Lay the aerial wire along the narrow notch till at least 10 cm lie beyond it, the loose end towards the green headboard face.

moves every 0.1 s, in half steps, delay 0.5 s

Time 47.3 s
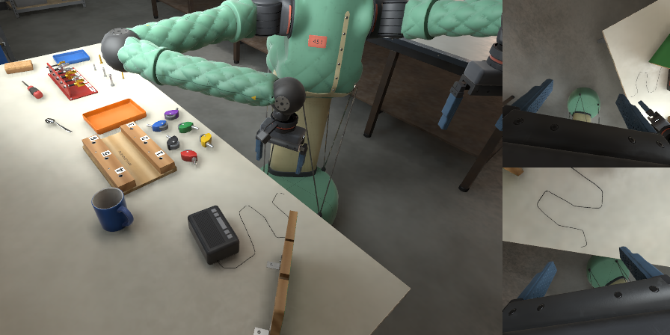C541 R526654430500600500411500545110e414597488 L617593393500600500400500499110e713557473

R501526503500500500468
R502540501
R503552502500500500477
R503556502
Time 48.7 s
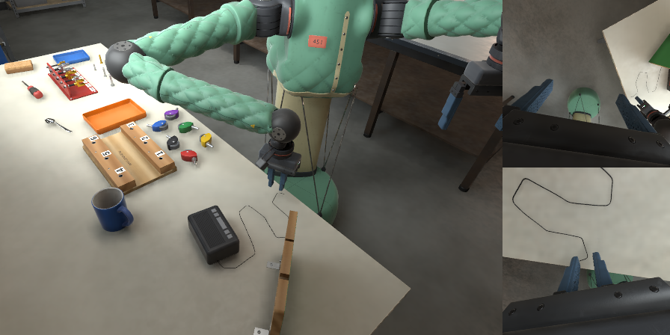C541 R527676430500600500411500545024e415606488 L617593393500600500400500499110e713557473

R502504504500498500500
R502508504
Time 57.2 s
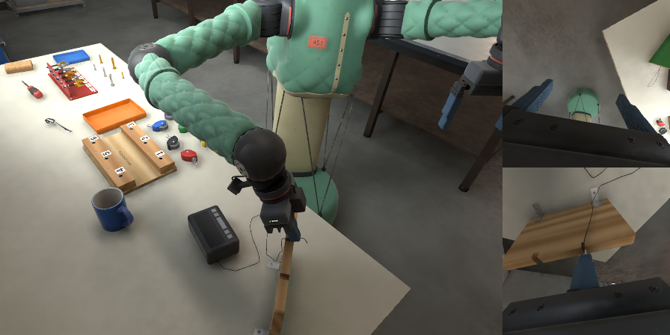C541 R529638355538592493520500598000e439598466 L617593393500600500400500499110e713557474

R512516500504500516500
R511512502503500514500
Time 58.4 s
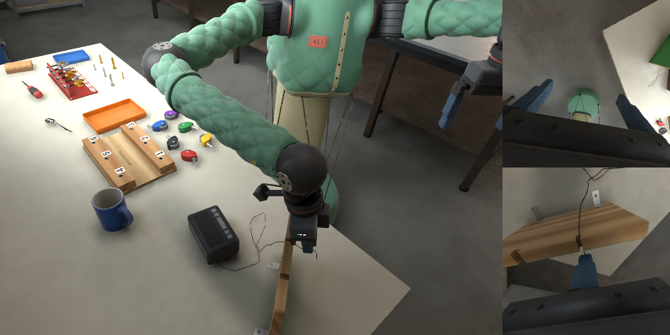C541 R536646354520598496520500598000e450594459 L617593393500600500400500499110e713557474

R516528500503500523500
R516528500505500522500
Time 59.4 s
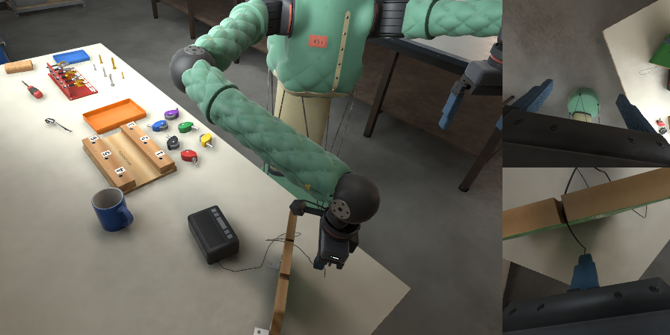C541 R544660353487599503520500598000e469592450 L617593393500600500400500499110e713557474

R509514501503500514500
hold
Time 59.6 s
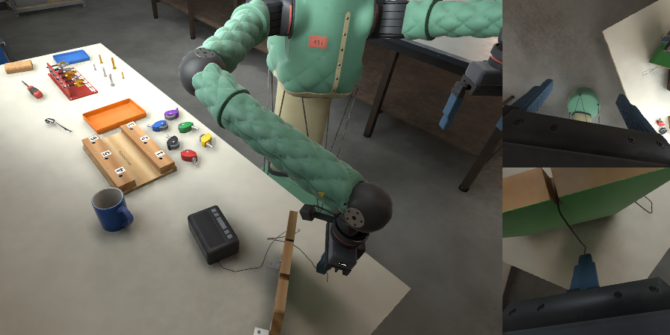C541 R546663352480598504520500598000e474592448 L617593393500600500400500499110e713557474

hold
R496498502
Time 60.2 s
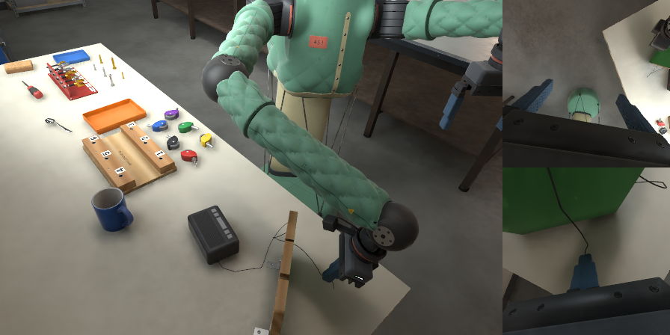C541 R549669351464593507520500598000e488594445 L617593393500600500400500499110e713557474

R495498504
R493498503
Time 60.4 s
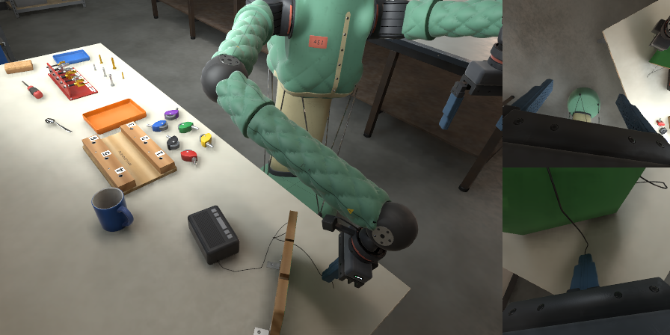C541 R549669352464593507520500598000e488594445 L617593393500600500400500499110e713557474

hold
hold
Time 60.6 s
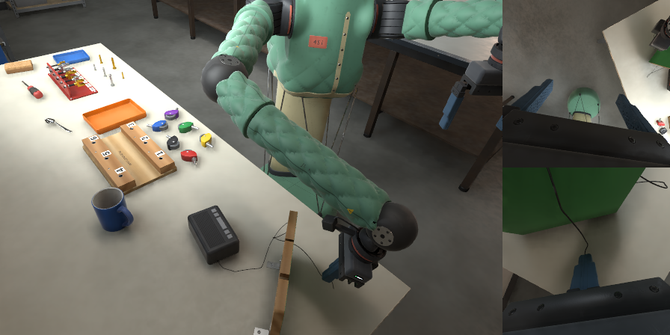C541 R549669351464593507520500598000e488594445 L617593393500600500400500499110e713557474

hold
hold
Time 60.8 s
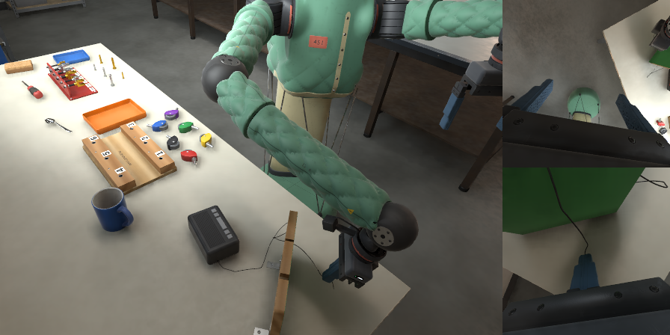C541 R549669351464593507520500598000e488594445 L617593393500600500400500499110e713557474

hold
R498498503500500500530
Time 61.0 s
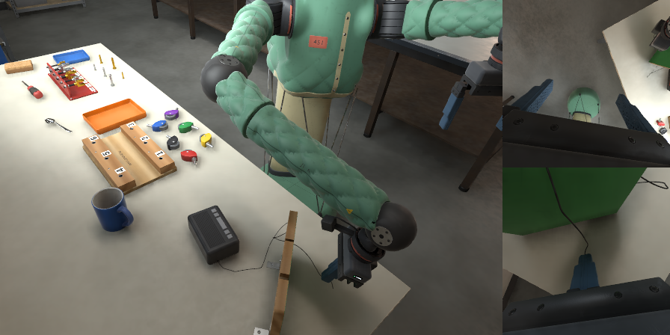C541 R549669352464593507520500598000e488594445 L617593393500600500400500499110e713557474

hold
hold
R499496502
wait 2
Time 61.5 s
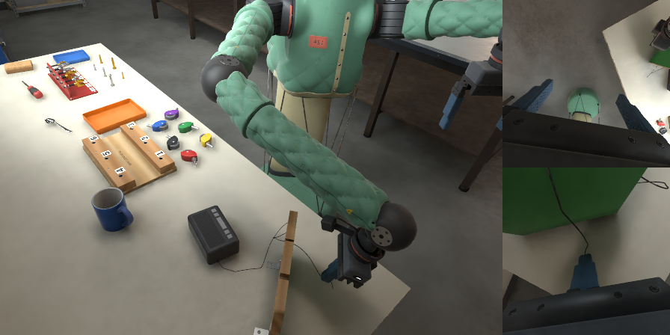C541 R549669352464593507520500598000e488594445 L617593393500600500400500499110e713557474

R498494503
R501482503
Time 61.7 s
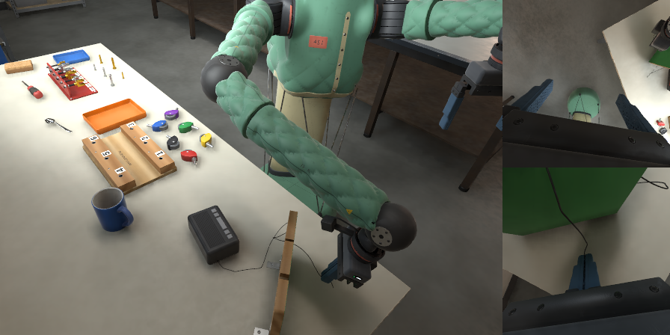C541 R549669352464593507520500598011e488594445 L617593393500600500400500499110e713557474

R503466502e526494495
R507442500e528482496
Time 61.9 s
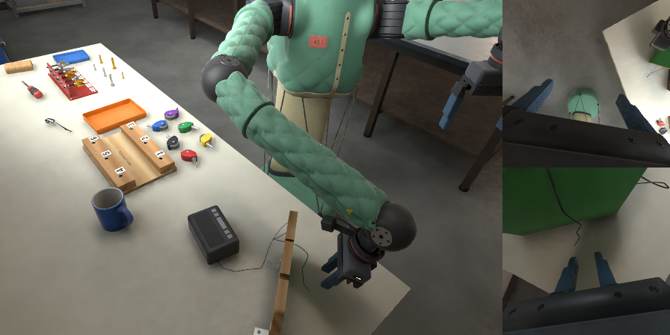C541 R549669352464593507520500598030e488594445 L617593393500600500400500499110e713557474

R507420500e528472496
R501402503e519466500
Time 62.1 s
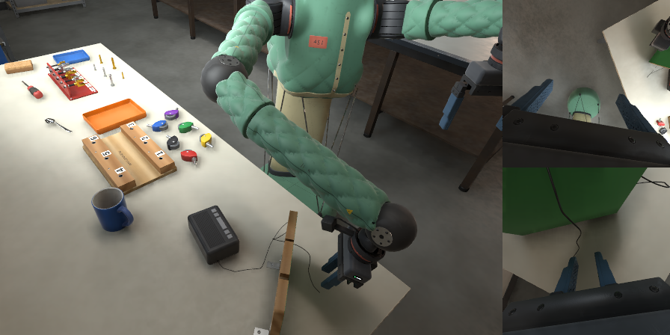C541 R549669352464593507520500598030e488594445 L617593393500600500400500499110e713557474

R491396506499500497500e509464501
R480390506e503460502
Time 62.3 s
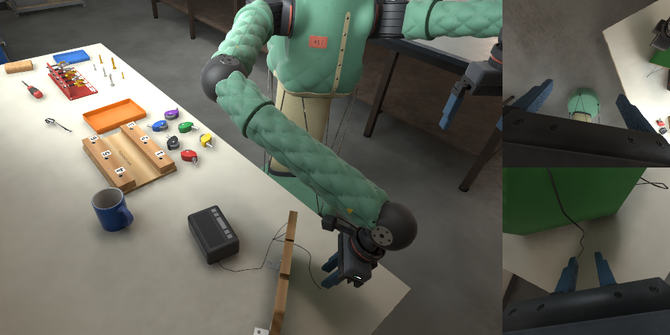C541 R549668352464593507520500598030e488594445 L617593393500600500400500499110e713557474

R475392506
R477400507501500498500
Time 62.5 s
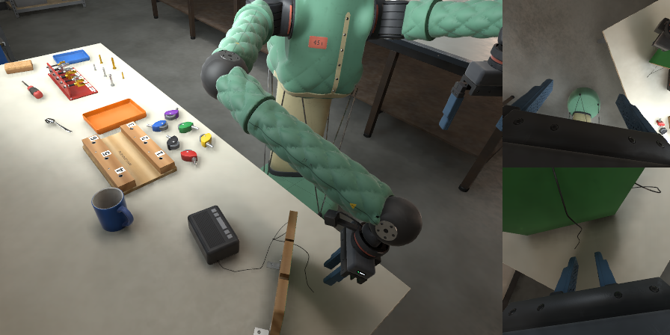C541 R550663351464593507520500598030e488590445 L617593393500600500400500499110e713557474

R479412508
R484436507501500498500
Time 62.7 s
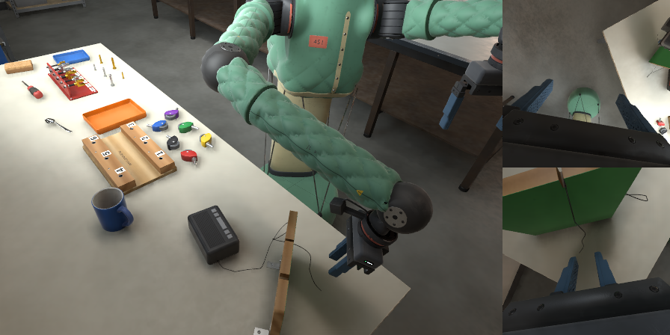C541 R550654351464593507520500598030e488585445 L617593393500600500400500499110e713557474

R488454504e513488501
R492478505
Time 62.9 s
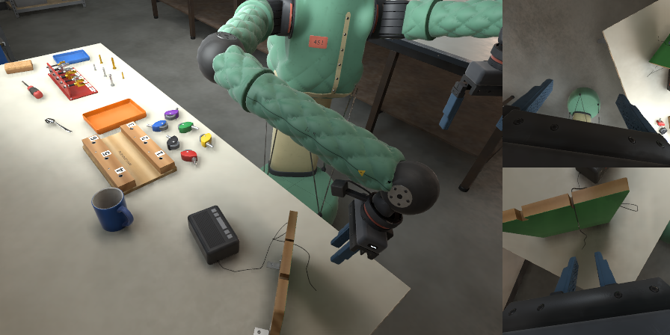C541 R549642352465594506520501598030e486580446 L617593393500600500400500499110e713557474

hold
R498498503
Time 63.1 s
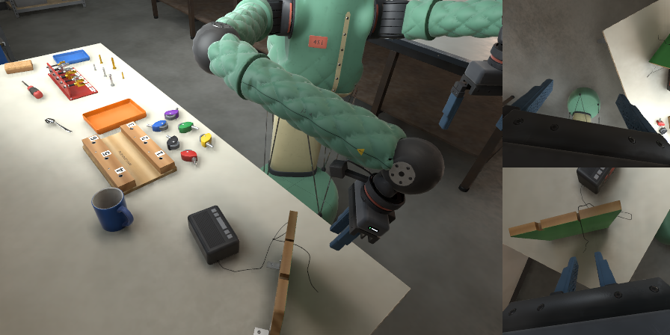C541 R546631352466594507520500598030e484575447 L617593393500600500400500499110e713557474

hold
hold
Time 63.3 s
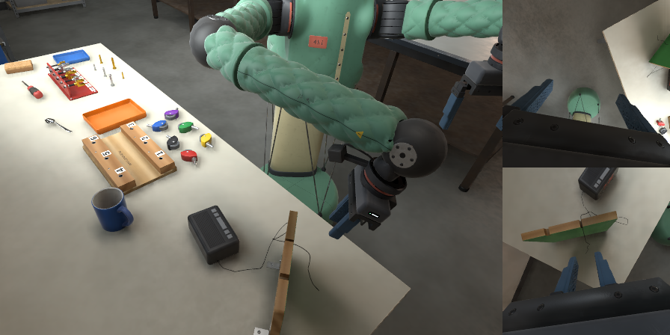C541 R545624353466594507520500598030e482572448 L617593393500600500400500499110e713557474

hold
hold
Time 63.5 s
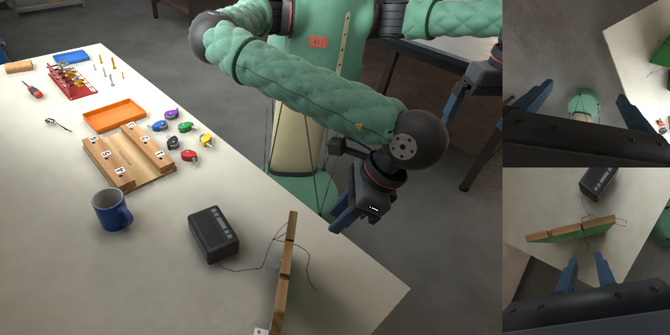C541 R544622353466594507520500598030e482570449 L617593393500600500400500499110e713557474

hold
hold
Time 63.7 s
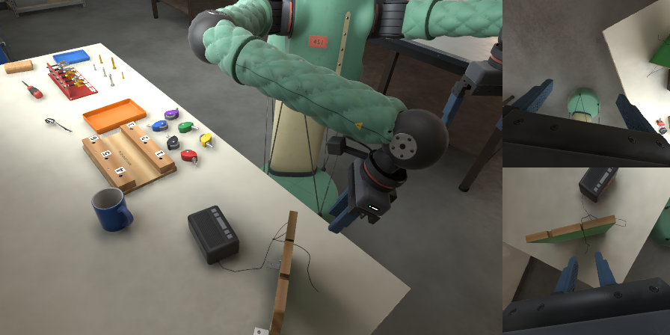C541 R544622353466594507520500598030e482570449 L617593393500600500400500499110e713557474

hold
hold
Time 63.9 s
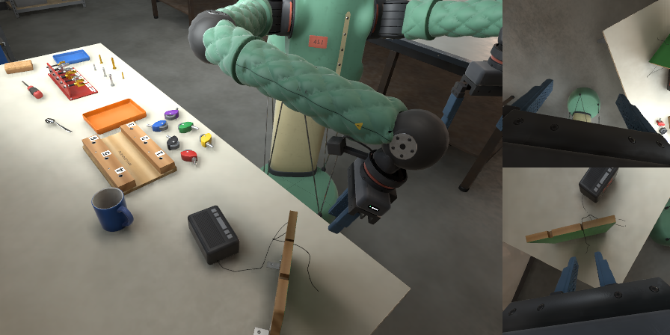C541 R544622353466594507520500598030e482570449 L617593393500600500400500499110e713557474

hold
hold
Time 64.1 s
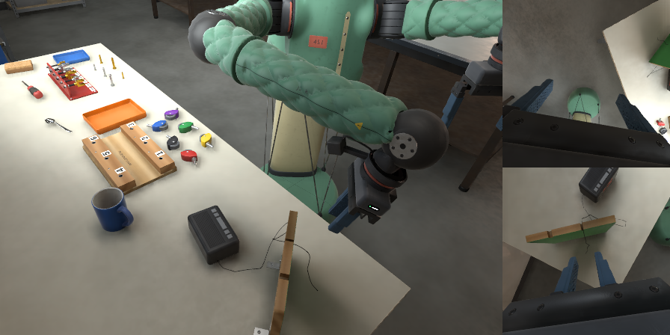C541 R544622353466594507520500598030e482570449 L617593393500600500400500499110e713557474

hold
hold
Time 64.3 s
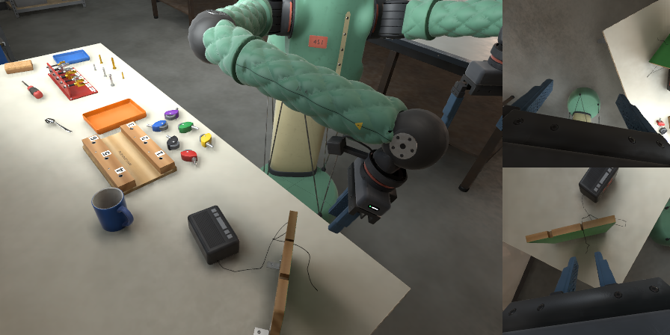C541 R544622353466594507520500598030e482570449 L617593393500600500400500499110e713557474

done
